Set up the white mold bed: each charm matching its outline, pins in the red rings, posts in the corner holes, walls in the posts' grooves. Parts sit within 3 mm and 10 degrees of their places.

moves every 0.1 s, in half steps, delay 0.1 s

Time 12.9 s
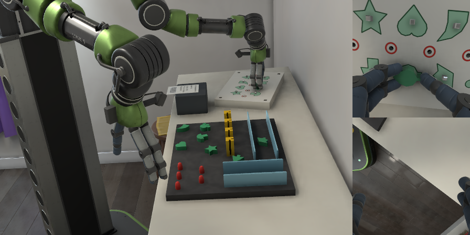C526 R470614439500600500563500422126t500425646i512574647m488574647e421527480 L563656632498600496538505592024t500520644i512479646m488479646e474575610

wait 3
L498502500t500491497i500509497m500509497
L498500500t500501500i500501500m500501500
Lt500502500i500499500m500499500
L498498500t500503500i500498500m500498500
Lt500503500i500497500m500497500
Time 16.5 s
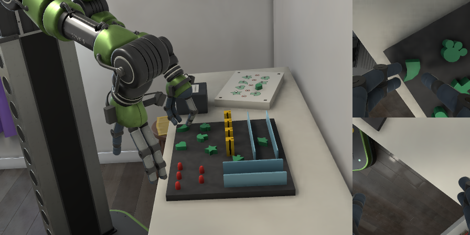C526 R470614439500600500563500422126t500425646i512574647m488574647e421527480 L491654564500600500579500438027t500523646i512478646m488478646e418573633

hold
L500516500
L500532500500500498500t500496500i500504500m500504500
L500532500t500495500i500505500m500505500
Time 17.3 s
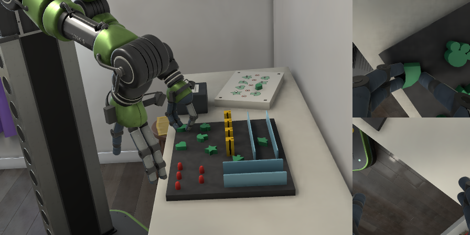C526 R470614439500600500563500422126t500425646i512574647m488574647e421527480 L491659564500600500579500438018t500518646i512482647m488483647e419573633

Lt500484492i500512495m500511495
Lt500479490i500516494m500515494
Lt500481491i500516493
Li500517493m500515494
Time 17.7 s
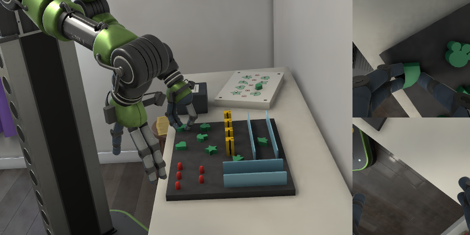C526 R470614439500600500563500422126t500425646i512574647m488574647e421527480 L491659564500600500579500438015t500516644i512483646m488484646e419573633

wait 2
L508484504500496500500
L524470507500488502500
L557460519502470502500
L590460533502454504500
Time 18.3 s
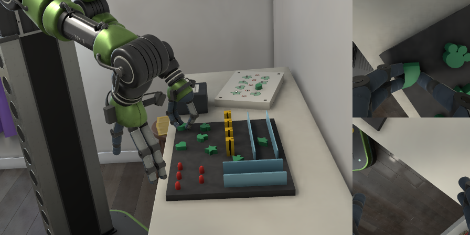C526 R470614439500600500563500422126t500425646i512574647m488574647e421527480 L492657564500600500580500440015t500515644i512483646m488484646e419573632

L615466552502438504500
L628470569502430506500
L629472587504428504500
L626470599504428504500
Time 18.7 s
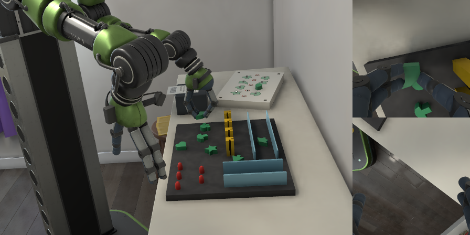C526 R469614439500600500563500422126t500425646i512574647m488574647e421527480 L509651571497600500595503468015t500515644i512483646m488484646e422576621

L616468612504428502500
L607466620502430502500
L595464629502430502500
L586462633502432502500
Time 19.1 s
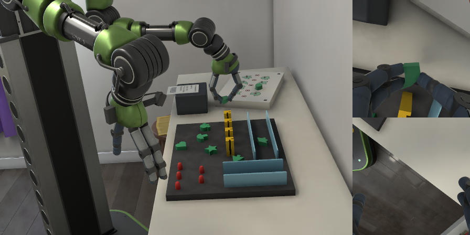C526 R470614439500600500563500422126t500425646i512574647m488574647e421527480 L530646588494600500599506509015t500515644i512483646m488484646e432579610

L574460640502434500500
L564460645504434500500
L554458649504436500500
L543458652504436500500
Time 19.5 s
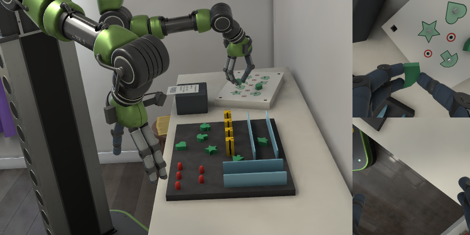C526 R470614439500600500563500422126t500425646i512574647m488574647e421527480 L544640611494600497589506546015t500515644i512483646m488484646e445580607

L533460654502436498500
L523470653502438498500
L513502631504448498500
L506540602504460500500
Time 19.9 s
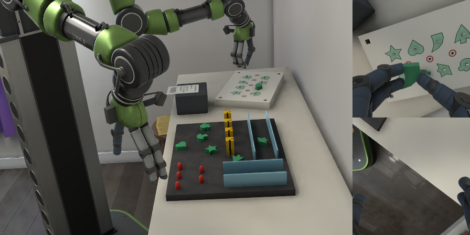C526 R470614439500600500563500422126t500425646i512574647m488574647e421527480 L551634636496600496566506575015t500515644i512483646m488484646e456579609

L501574562504476500500t500483493i500518493m500516494
L500590528
L496584508
L494568498500500498500
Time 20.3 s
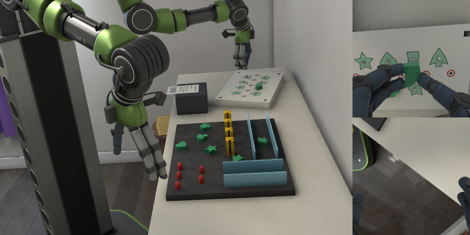C526 R470614439500600500563500422126t500425646i512574647m488574647e421527480 L552644650496600497551505586015t500516644i512483646m488484646e462578612

L494542498
hold
hold
hold
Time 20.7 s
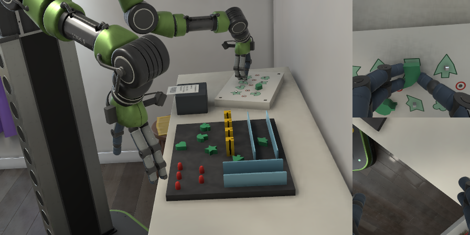C526 R470614439500600500563500422126t500425646i512574647m488574647e421527480 L552653650497600497551505586015t500516644i512483646m488485646e463578613

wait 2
L498498500500502498500
L496500498502504496500
L496504500
L496508500
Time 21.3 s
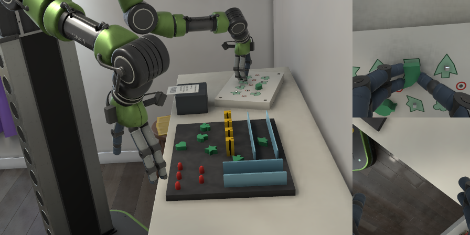C526 R470614439500600500563500422126t500425646i512574647m488574647e421527480 L552653650498600497552504585015t500516644i512483646m488485646e462578613

L498510500
L498512500
L498512500
L498512500
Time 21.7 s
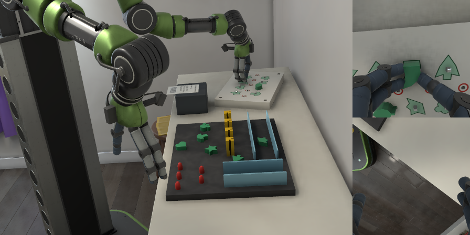C526 R470614439500600500563500422126t500425646i512574647m488574647e421527480 L552655649499600497553503585015t500516644i512483646m488485646e462578612

hold
hold
hold
hold
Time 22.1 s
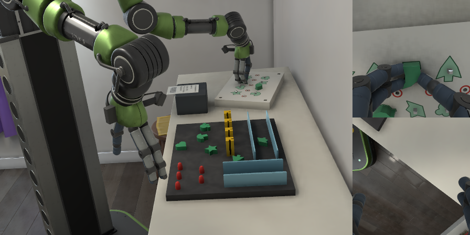C526 R470614439500600500563500422126t500425646i512574647m488574647e421527480 L552656650499600497553503585015t500516644i512484646m488485646e463578613

Lt500487495i500514494m500512495
L496500500t500496499i500505499m500504499
Lt500501500i500499500m500499500
L496498500t500502500i500498500m500498500
Lt500503500i500497500m500497500
L496494500i500497500m500497500
L496478500t500502500
L496458498t500504500i500496500m500496500
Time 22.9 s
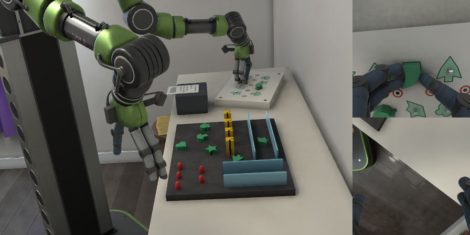C526 R470614439500600500563500422126t500425646i512574647m488574647e421527480 L552656649499600497553503585022t500520645i512480647m488481646e462578612

L491434488500502500500t500505500i500496500m500495500
L484422471500506500500t500505501
L469432440500512500500
L453454410500516500500
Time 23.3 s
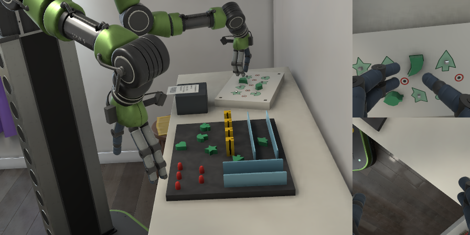C526 R470614439500600500563500422126t500425646i512574647m488574647e421527480 L550645647499600498554503584031t500525645i512476647m488476646e459579611

L444476391500518500500
L439488383500518500500
L439494381500520498500
L437498381500520498500
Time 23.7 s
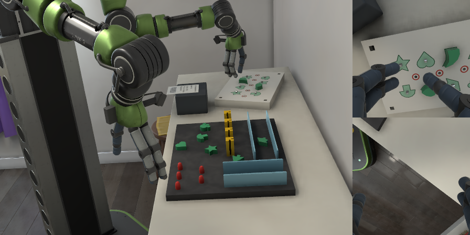C526 R470614439500600500563500422126t500425646i512574647m488574647e421527480 L541641629499600499563502578033t500525646i512475647m488476646e447580607

L439500381500520500500
L439500381500520500500
L439500381500520500500
L439500381498520500500
